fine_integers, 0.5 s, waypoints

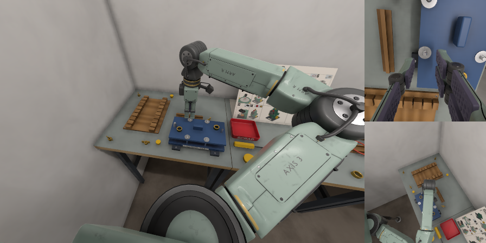R 649 47 131, 0 0 -100, -100 -8 0, 32. Base. Camera 234 13 519, 66 11 -74, 16 -99 0
64904,4662,13100,-23042,21304,17,3159,0,0,0

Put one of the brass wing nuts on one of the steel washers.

61414,10177,13640,-30018,9352,-22,2862,7,1,0
